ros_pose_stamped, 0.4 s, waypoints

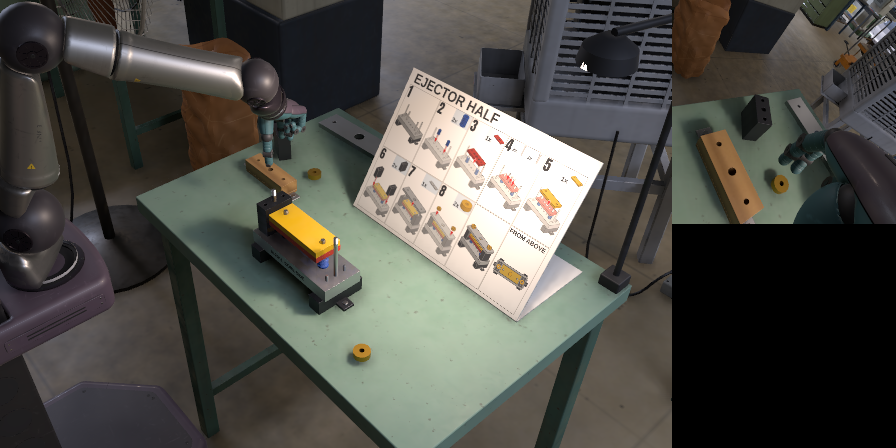R 526 -94 126, 1 1 -100, 85 53 1, 81, tips 15 -1 125, 24 94 125, 6 95 126, -10 41 63, -22 40 57. Base. Camera -164 -1069 918, 50 58 -64, 76 -65 0
pose: {position: {x: 0.5265, y: -0.0936, z: 0.1264}, orientation: {x: 0.485, y: 0.875, z: 0.008, w: 0.001}}
gripper: {position: 0.0805}
thumb: {thumb_x: 0.0149, thumb_y: -0.0012, thumb_z: 0.1246}
index: {index_x: 0.0243, index_y: 0.0941, index_z: 0.1255}
middle: {middle_x: 0.0063, middle_y: 0.0945, middle_z: 0.1257}
ring: {ring_x: -0.0097, ring_y: 0.0408, ring_z: 0.0633}
little: {little_x: -0.0219, little_y: 0.0396, little_z: 0.0569}
base: {forward: 0.0000, left: 0.0000, turn_left: 0.000}

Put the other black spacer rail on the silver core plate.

pose: {position: {x: 0.6279, y: 0.0293, z: 0.0878}, orientation: {x: 0.238, y: 0.971, z: 0.010, w: 0.004}}
gripper: {position: 0.0800}
thumb: {thumb_x: 0.0148, thumb_y: -0.0015, thumb_z: 0.1246}
index: {index_x: 0.0242, index_y: 0.0942, index_z: 0.1254}
ring: {ring_x: -0.0097, ring_y: 0.0407, ring_z: 0.0656}
little: {little_x: -0.0210, little_y: 0.0396, little_z: 0.0592}
base: {forward: -0.0001, left: -0.0001, turn_left: 0.000}
